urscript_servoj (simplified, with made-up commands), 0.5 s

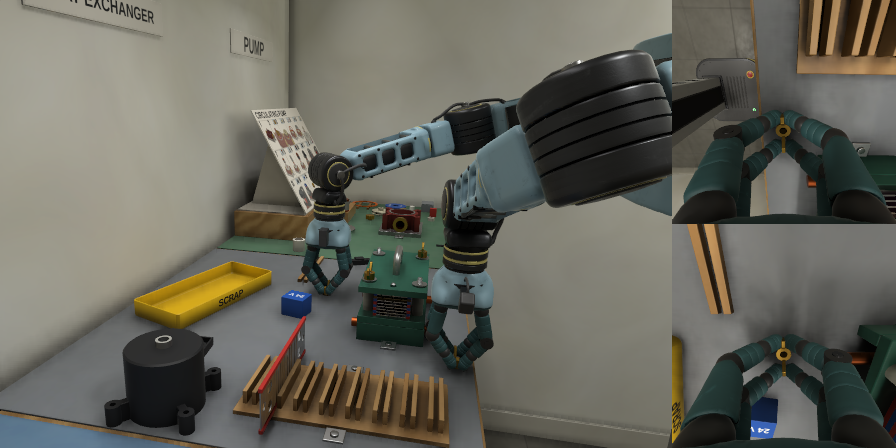R joints 74 11 -92 46 -98 76 37, 590 -107 21, 0 0 -100, -100 2 0, 0, tips 19 -8 131, 19 7 131, -19 8 130, -19 -8 130. L joints 83 39 -112 118 -109 70 83, 356 109 20, 0 0 -100, 100 -1 0, 0, tips 18 6 131, 19 -9 131, -19 -8 131, -19 8 131. Torso joints 790. Base. Camera 420 773 374, 17 -95 -25, -98 -18 3
right: servoj([1.2994, 0.1884, -1.6062, 0.8018, -1.7044, 1.3204, 0.6509])
right: rq_move(255)
right: set_thumb([0.019, -0.008, 0.131])
right: set_index([0.019, 0.007, 0.131])
right: set_middle([-0.019, 0.008, 0.130])
right: set_ring([-0.019, -0.008, 0.130])
left: servoj([1.4427, 0.6766, -1.9548, 2.0635, -1.8949, 1.2165, 1.4531])
left: rq_move(255)
left: set_thumb([0.018, 0.006, 0.131])
left: set_index([0.019, -0.009, 0.131])
left: set_middle([-0.019, -0.008, 0.131])
left: set_ring([-0.019, 0.008, 0.131])
set_torso([0.790])
set_base([0.000, 0.000, 0.0000])

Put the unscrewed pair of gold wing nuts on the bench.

right: servoj([1.3494, 0.2285, -1.5928, 0.8830, -1.6919, 1.3747, 0.6848])
right: rq_move(172)
right: set_thumb([0.019, -0.029, 0.131])
right: set_index([0.019, 0.029, 0.131])
right: set_middle([-0.019, 0.029, 0.131])
right: set_ring([-0.019, -0.028, 0.131])
left: servoj([1.4927, 0.7005, -1.9150, 2.1135, -1.8359, 1.2669, 1.4524])
left: rq_move(170)
left: set_thumb([0.018, 0.029, 0.131])
left: set_index([0.019, -0.031, 0.131])
left: set_middle([-0.019, -0.029, 0.131])
left: set_ring([-0.019, 0.030, 0.131])
set_base([0.000, 0.000, -0.0002])
